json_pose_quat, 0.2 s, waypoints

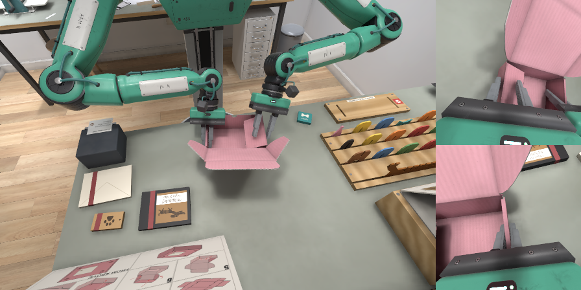R 461 -76 19, 52 -15 -84, -17 -98 8, 10. L 494 98 69, 54 -31 -78, -18 -95 25, 34. Base. Camera 881 -109 579, -59 10 -80, 19 98 -2
{"right": {"position": [0.461, -0.076, 0.019], "rotation": [0.060, 0.956, -0.069, 0.279], "gripper": 0.010}, "left": {"position": [0.494, 0.098, 0.069], "rotation": [0.147, 0.943, -0.052, 0.293], "gripper": 0.034}, "base": [0.000, 0.000, 0.000]}

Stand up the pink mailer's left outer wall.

{"right": {"position": [0.463, -0.077, 0.010], "rotation": [0.065, 0.950, -0.069, 0.297], "gripper": 0.009}, "left": {"position": [0.496, 0.107, 0.040], "rotation": [0.013, 0.951, -0.091, 0.297], "gripper": 0.009}, "base": [0.000, 0.000, -0.001]}
